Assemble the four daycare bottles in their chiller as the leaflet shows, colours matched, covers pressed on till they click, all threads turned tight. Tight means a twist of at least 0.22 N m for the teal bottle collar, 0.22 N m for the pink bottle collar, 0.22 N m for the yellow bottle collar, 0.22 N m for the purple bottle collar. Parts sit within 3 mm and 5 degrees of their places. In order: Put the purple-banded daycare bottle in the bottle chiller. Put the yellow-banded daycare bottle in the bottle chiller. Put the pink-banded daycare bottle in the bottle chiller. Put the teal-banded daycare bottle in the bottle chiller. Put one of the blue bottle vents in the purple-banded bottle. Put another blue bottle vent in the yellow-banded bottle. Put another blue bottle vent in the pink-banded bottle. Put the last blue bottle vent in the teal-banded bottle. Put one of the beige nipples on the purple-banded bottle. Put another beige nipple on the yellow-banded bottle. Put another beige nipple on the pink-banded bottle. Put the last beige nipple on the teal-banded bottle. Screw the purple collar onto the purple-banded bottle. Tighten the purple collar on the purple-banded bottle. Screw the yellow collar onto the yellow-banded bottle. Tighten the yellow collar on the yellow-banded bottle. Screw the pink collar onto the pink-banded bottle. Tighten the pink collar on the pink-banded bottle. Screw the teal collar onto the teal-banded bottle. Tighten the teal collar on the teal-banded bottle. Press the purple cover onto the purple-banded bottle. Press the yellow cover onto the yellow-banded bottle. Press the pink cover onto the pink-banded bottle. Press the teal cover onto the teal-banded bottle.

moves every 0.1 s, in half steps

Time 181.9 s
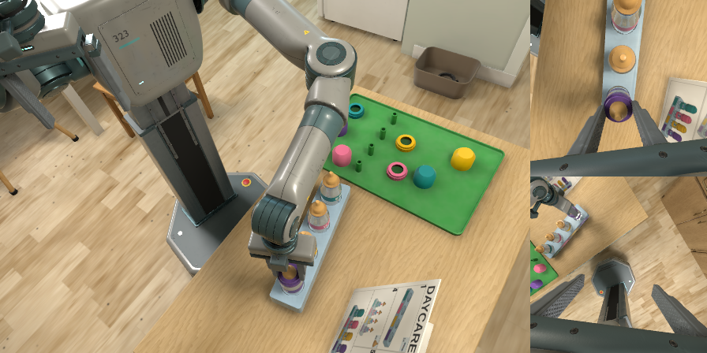C556 R404617369500600500401500484128e333571328 L481720329500600500597500477050e513641407

hold
hold
L500526504
L500516504
L500506504
L499498503
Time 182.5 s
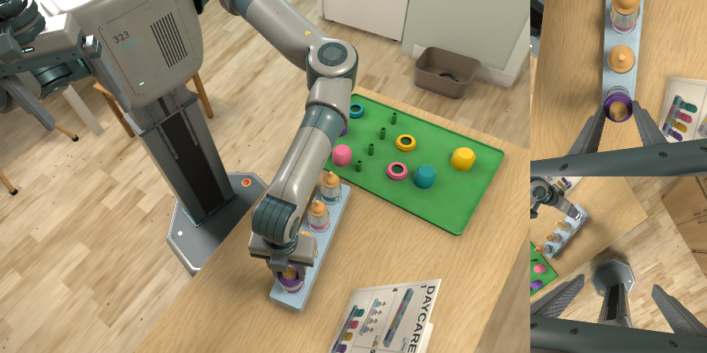C556 R404618368500600500401500484128e333571328 L481720329500600500597500475050e513641407

L500496504
L500496504500500500512
hold
hold
hold
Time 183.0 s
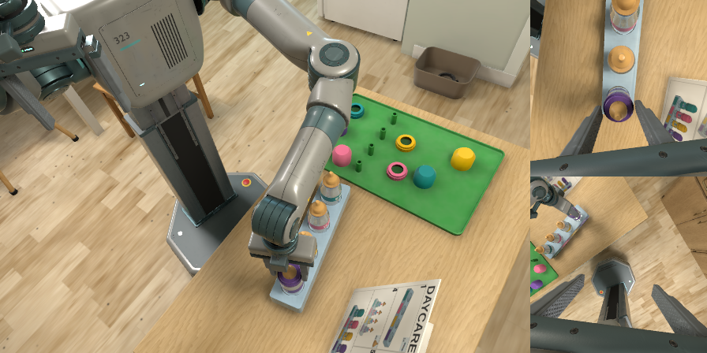C556 R404617368500600500401500484128e333571328 L481720329500600500597500475062e514640407

L499494503
L499476503500498500500e498482496
L501452506500494500500
L511430517500480500500
L525420534500466500500
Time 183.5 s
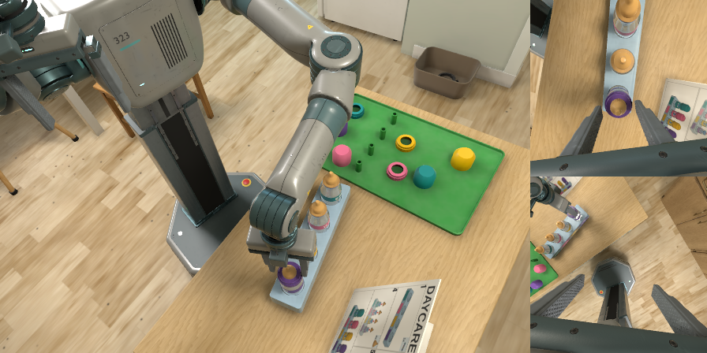C556 R404617368500600500401500484128e333571328 L482713330500600500598500481062e515637407

L544430554500456500500
L557446569500450500500
L567468580500450500500e573482566
L572482584500448500500e576486575
L573496588500448500500
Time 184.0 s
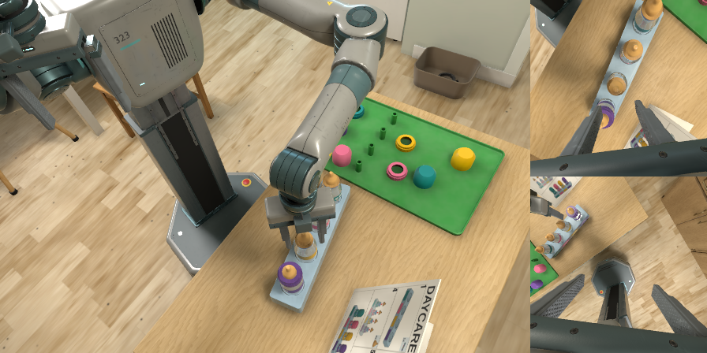C556 R404618369500600500401500484128e333571328 L493705343500600499599500514062e528631419

L573502588500448500500
L572508589501448502500
L572512589501450502500
L572518589503450501500
L573518588502450499500
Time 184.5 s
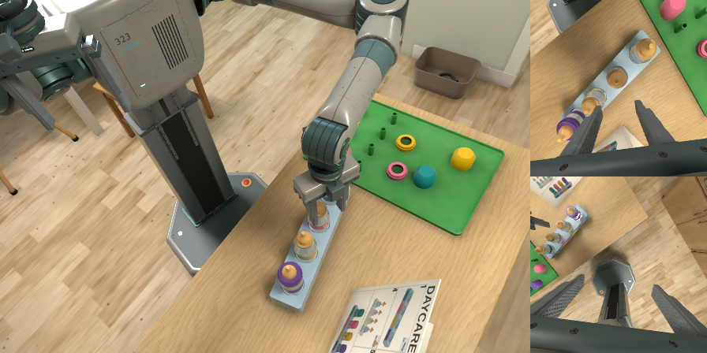C556 R404617369500600500401500484128e333572328 L507707360500600499588500547062e542632436

L573522588502448499500e547506584
L571524587500448500500
L571524587500448500500
L570526585500450500494
L571526587500450500500
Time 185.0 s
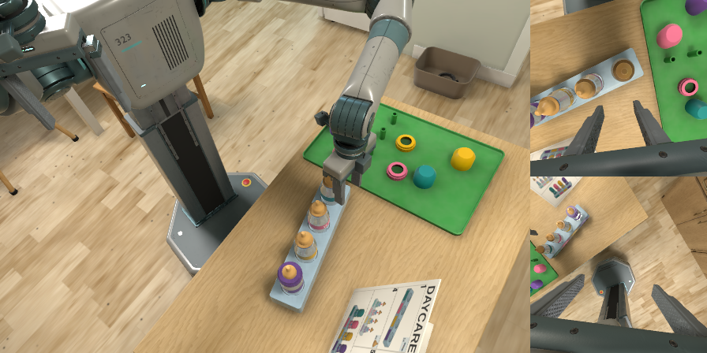C556 R404617369500600500401500484128e333572328 L521712376500600499567500574056e551633454

L570526585501450502500
L570526585501448502500
L570526585500448500500
L570528585502448499500e517508588
L570526585502448499500e513506586
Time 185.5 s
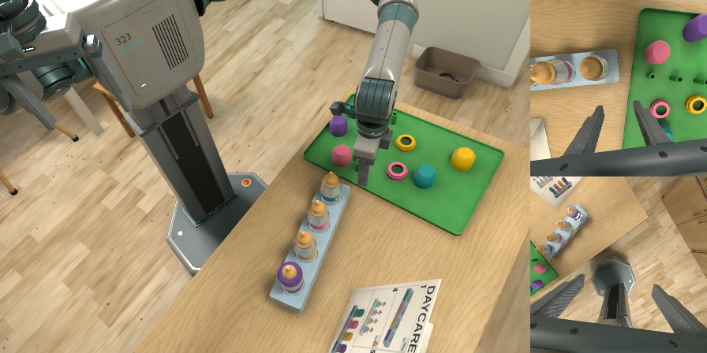C556 R404617369500600500401500484128e333572328 L535717393500600499537500593056e556637473

L570528585502448499500e511504585
L570528585500450500500
L569528584500450500500
L569528584500450500500
L569528584500448500500
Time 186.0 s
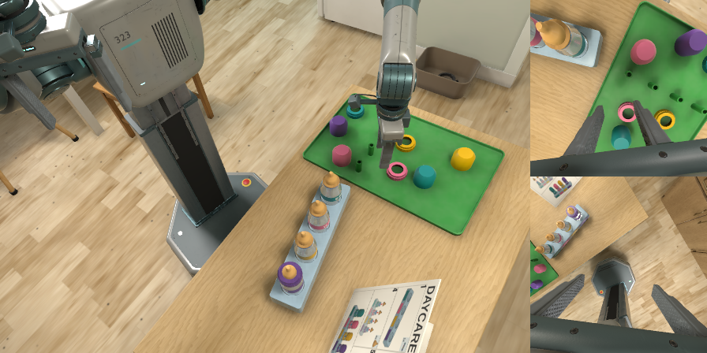C556 R404617369500600500401500484128e333571328 L549723409500600500504500600056e557638490

L569528584500448500500
L570528585500448500500
L570530585502452499500
L574534590501464497500e492500567
L577538595501478497500e491498568
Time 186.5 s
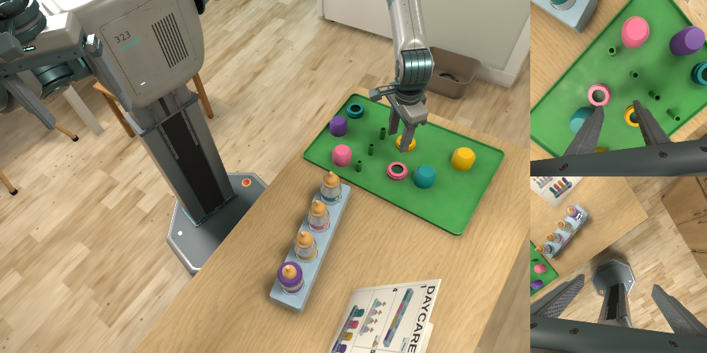C556 R404617369500600500401500484128e333571328 L563729425500600500472500596056e556639506

L571538587
L558534571500496500500
L535524545500498500500
hold
hold
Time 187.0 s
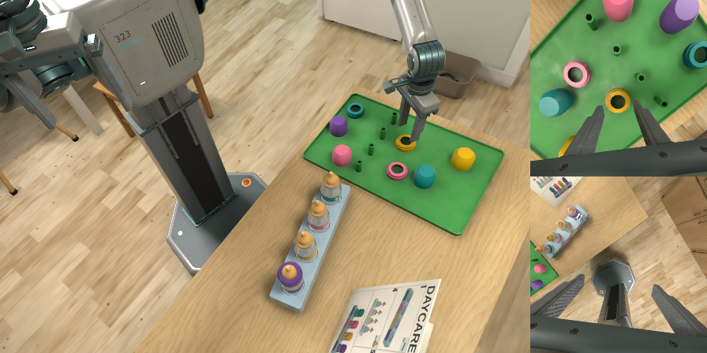C556 R405617369500600500401500484128e333571328 L572735436500600500469500595056e555639515

hold
L498498501
hold
L498500501
L498514501
L497532499
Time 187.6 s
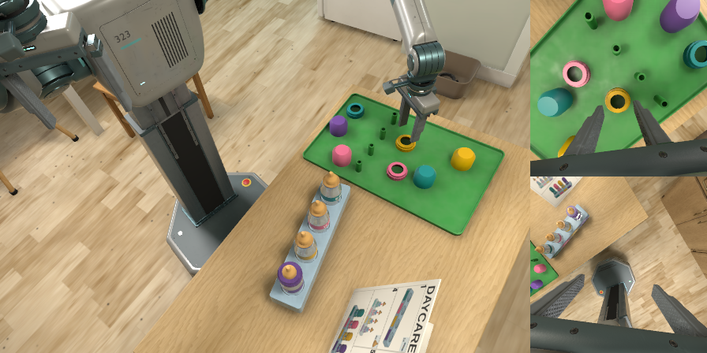C556 R404617369500600500401500484128e333571328 L572736436500600500469500595056e555639515

L497548499
L497554499
L500548500
L498538501
hold
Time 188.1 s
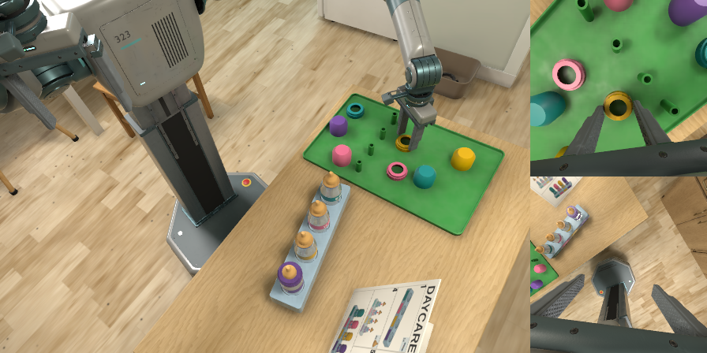C556 R405617369500600500401500484128e333571328 L572746436500600500469500595056e554644512

hold
L498502501
L498500501500500500460
L498500501500500500460
L498500501500500500460
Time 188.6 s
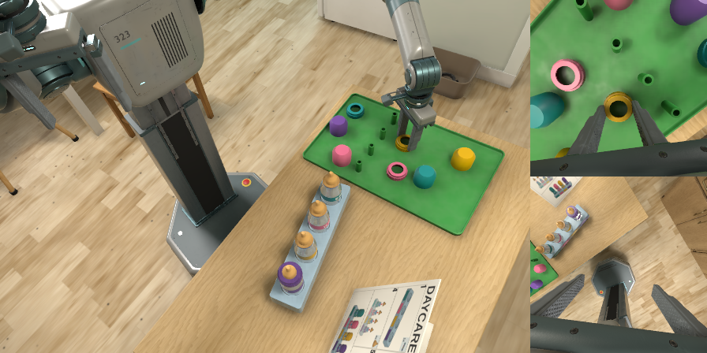C556 R404617369500600500401500484128e333571328 L572746436500600500469500595050e554644512

L498500501500500500490
L498500501500500500490
L498500501500500500490
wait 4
L495480496500492500500
L491462487500484500500
L481444465500470500500
L470438443500460500500e509484461
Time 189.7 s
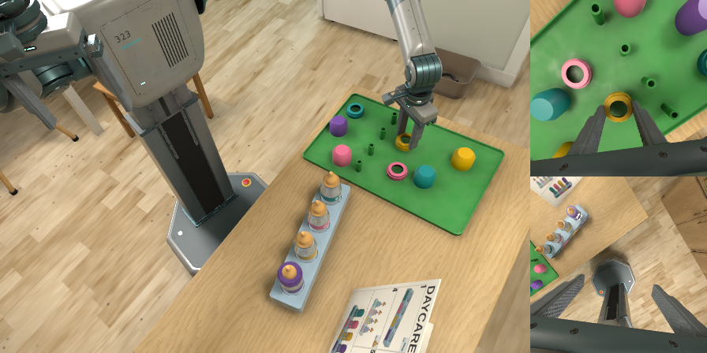C556 R405617369500600500401500484128e333571328 L571741433500600500460500592050e555643512

L462442423500452500500e511486440
L456448412500448500500
L453456407500446500500
L452462405500446500500
L451464404500446500500
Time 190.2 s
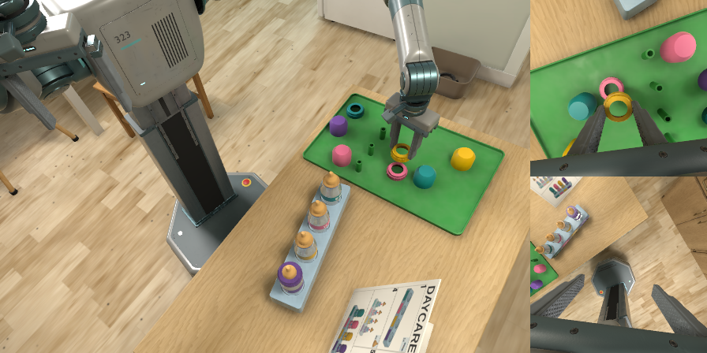C556 R404617369500600500401500484128e333571328 L563732416500600500431500572050e557641500

L450466404500448500500
L448466405500448500500
L445464409500448500500
L443464408500446500500
L440464412500446500500e490496408
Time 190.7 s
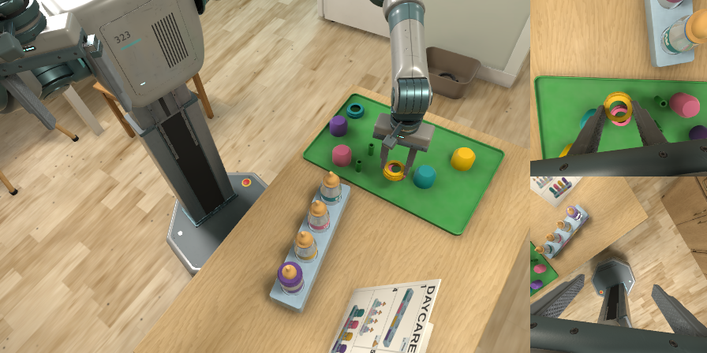C556 R404617369500600500401500484128e333571328 L553726398500600500410500543050e556642483

L435464415500446500500e487494407
L432464418500446500500e486490413
L427464421500446500500
L426464424500446500500
L422466426500448500500
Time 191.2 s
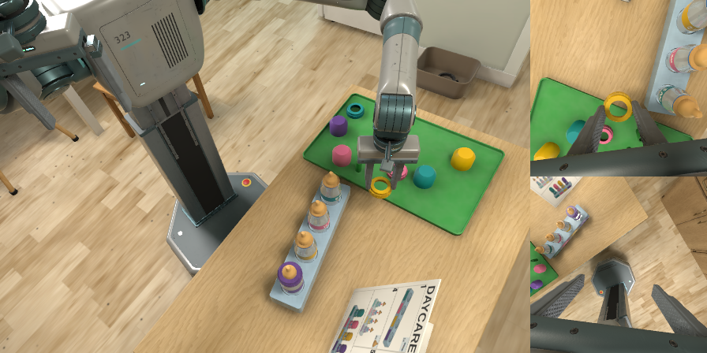C556 R404617369500600500401500484128e333571328 L540719381500600500400500508050e554641467

L420466429497448499500
L417466433497446499500
L415464436498446501500
L412464440500446500500
L409464444501446502500e465492421
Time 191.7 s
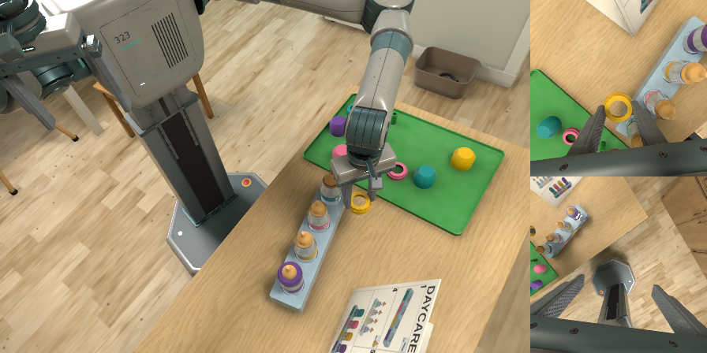C556 R404617369500600500401500484128e333571328 L524713368500600500404500472050e549640452

L409466446500446500500e463490422
L408466449500446500500e462488423
L404468451500446500500e459488422
L403468454500448500500e455492424
L403468454498448501500e454490425
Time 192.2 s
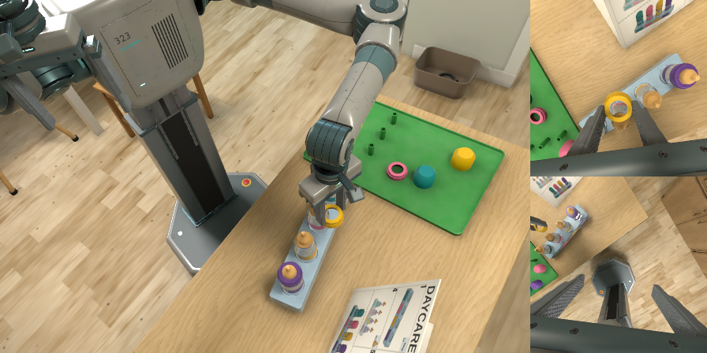C556 R404617368500600500401500484128e333571328 L506707358500600500420501440050e542638437

L405472453498450501500e451494429
L414482457498462501500
L427492464500476500500
L452500478500488500500
L472502490
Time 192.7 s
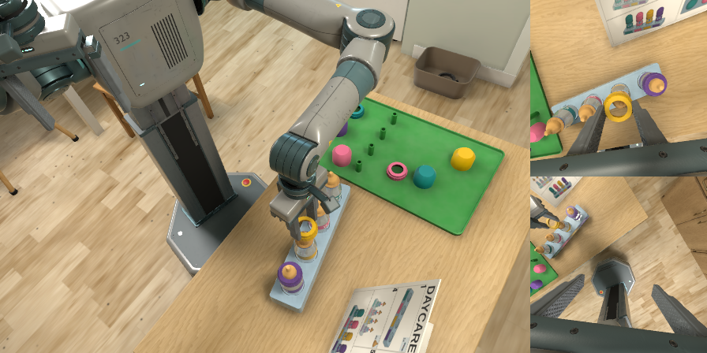C556 R404618368500600500401500484128e333571328 L491704350500600500435500424050e533637425

L490500498
hold
hold
hold
L499520503
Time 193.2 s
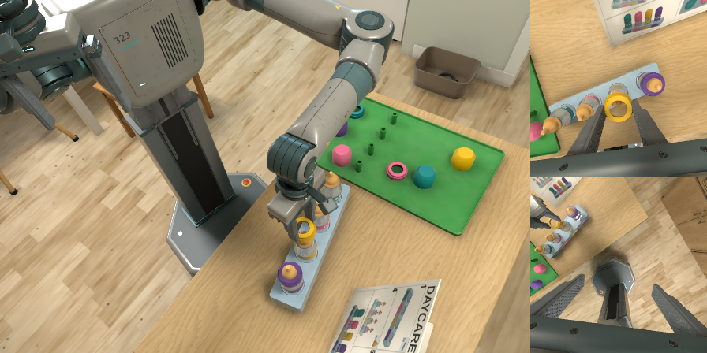C556 R404618369500600500401500484128e333571328 L491705350500600500435500424050e532637424

L499542503
L498560505
L500562504
L500546504
L500530504
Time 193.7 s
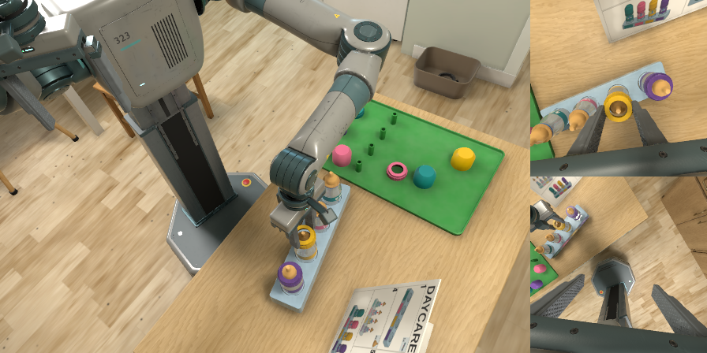C556 R404618368500600500401500484128e333571328 L490715350500600500435500424050e532643424

L500516504
L500512504
hold
L501504502
L501502502
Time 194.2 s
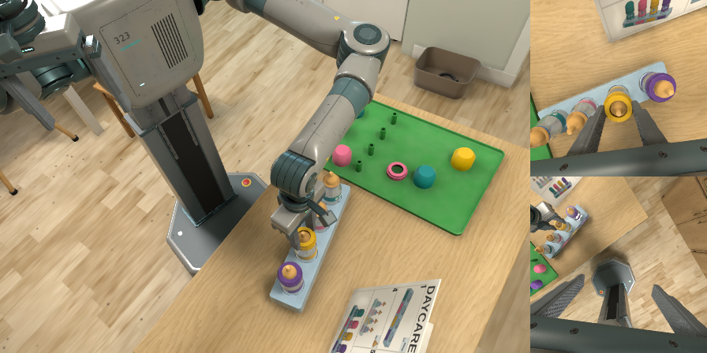C556 R404618368500600500401500484128e333571328 L491717350500600500435500424050e531645425

L501504502
L499504503
L499504503
L499506503
L500508504
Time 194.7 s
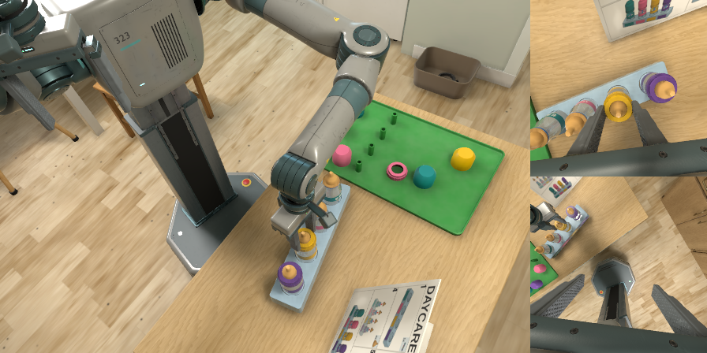C556 R404618368500600500401500484128e333571328 L490718350500600500435500424050e531646424

hold
hold
hold
L501502502
L503504501500508500500
L503506501500546500500
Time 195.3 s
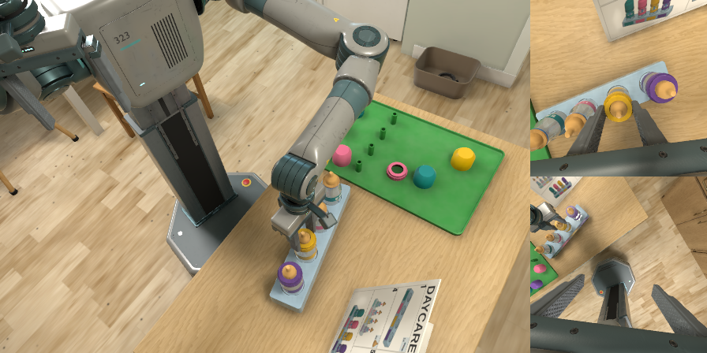C556 R404618369500600500401500484128e333571328 L490719350500600500434500425050e531646424

L501506502500592500500e497492495
L501506502500628500500
L501506502500646500500
L501506502498654501500e500486496
L501506502498656501500
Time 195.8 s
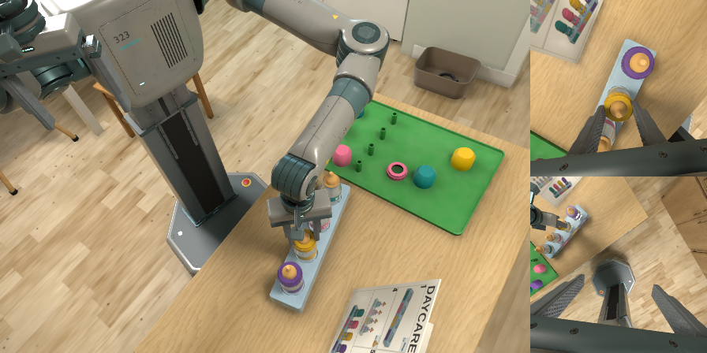C556 R404618369500600500401500484128e333571328 L491719350500600500400500501050e531644424

L501506502498656501500
L499506503498656501500e501488497
L499506503500656500500
L499506503500656500500
L497506504500658500500
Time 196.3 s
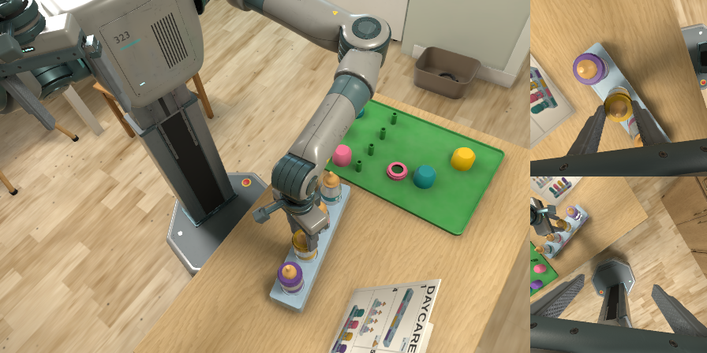C556 R404618369500600500401500484128e333571328 L491719350501600500450500587050e532640424

L497506504501658502500e498492496
L497506504501658502500
L497506504501656502500
L497506504501656502500e497490495
L497506504500656500500
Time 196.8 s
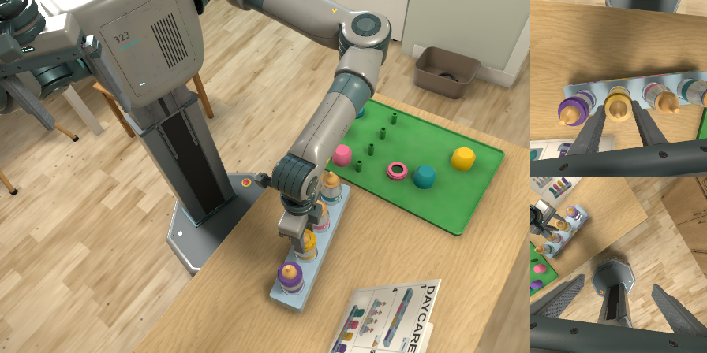C556 R404618369500600500401500484128e333571328 L491719349500600500551500586050e532638423

L498506505500658500500
L498506505500658500500
L498506505501658502500
L498506505503648501500e495498494
L498500505502610499500
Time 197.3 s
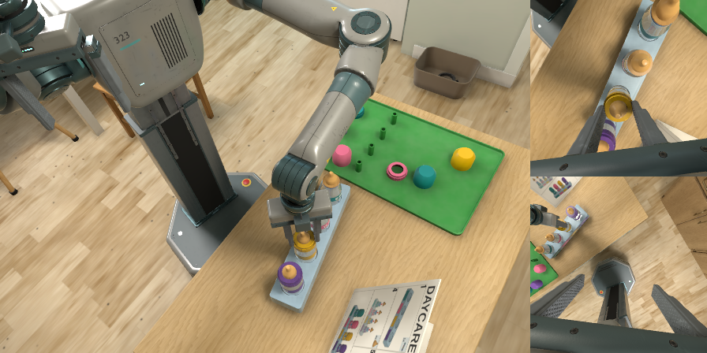C556 R404617369500600500401500484128e333571328 L491719349500600500600500501050e532636423

L498496505502564499512
L500496504500528500500
hold
hold
L500496504500492500500
